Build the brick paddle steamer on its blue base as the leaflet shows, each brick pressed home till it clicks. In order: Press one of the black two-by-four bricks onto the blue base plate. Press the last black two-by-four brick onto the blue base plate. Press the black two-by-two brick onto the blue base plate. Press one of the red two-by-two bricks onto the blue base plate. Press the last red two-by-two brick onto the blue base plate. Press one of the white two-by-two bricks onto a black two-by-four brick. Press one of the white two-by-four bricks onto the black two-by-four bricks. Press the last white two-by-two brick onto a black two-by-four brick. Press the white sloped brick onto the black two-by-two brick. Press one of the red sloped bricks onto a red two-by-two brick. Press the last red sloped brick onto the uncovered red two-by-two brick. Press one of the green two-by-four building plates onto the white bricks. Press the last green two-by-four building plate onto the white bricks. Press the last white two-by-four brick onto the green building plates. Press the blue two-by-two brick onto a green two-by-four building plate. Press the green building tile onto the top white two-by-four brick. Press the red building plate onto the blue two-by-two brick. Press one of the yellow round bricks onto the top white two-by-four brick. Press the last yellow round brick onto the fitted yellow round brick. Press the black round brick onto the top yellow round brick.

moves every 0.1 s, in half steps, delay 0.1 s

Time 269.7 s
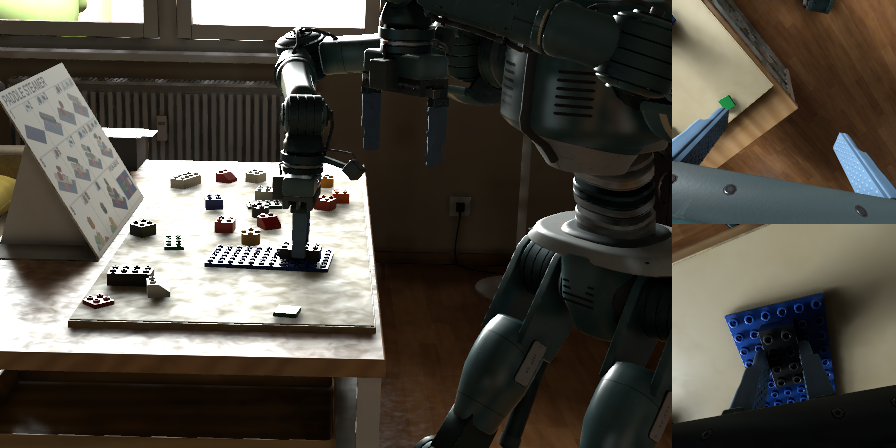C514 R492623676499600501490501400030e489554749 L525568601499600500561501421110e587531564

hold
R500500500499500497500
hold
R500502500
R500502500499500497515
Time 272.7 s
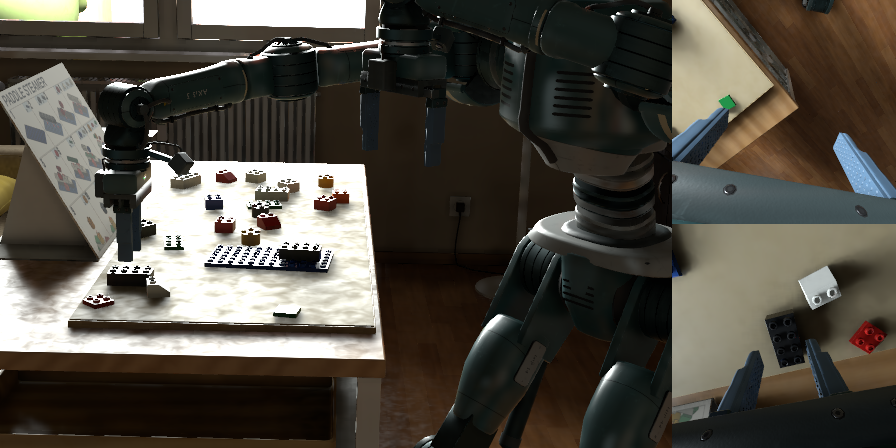C514 R431617646500600500496500400045e486554696 L524568601499600500561501421110e587531564

R502532496500496500500
R502540496500496500500
R499536497
R500522500
R500508500
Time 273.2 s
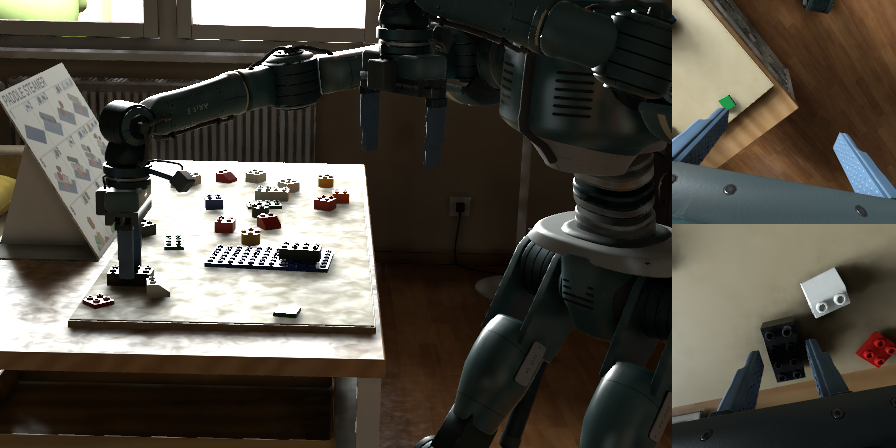C514 R431624645500600500499500400045e487557694 L524568601499600500561501421110e587531564

hold
hold
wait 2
R500500500500500500460
R500500500500500500460
R500500500500500500460
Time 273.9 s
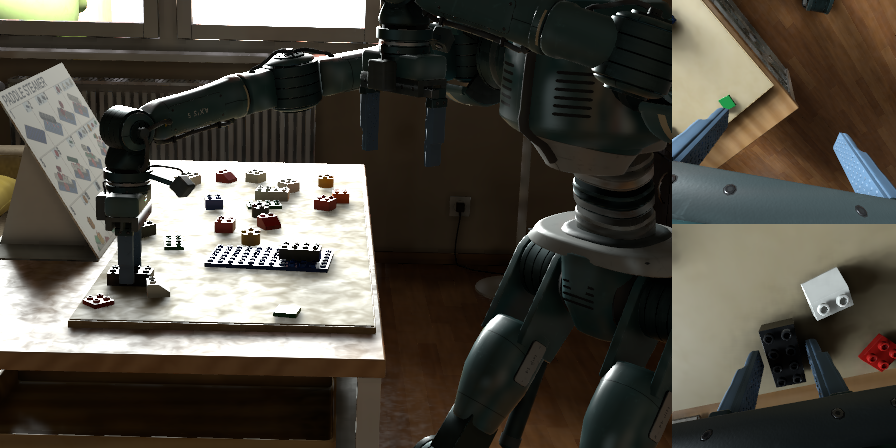C514 R431625645500600500499500400043e487558693 L524568601499600500561501421110e587531564

R500500500500500500465
hold
hold
R500490500
R500472500
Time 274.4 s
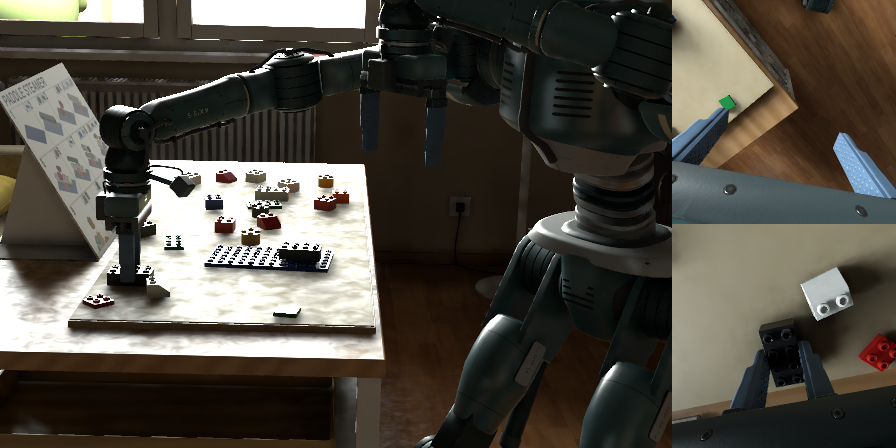C514 R431625645500600500499500400030e487558693 L524568601499600500561501421110e587531564

R500460500
R499458502
R500468500
hold
hold
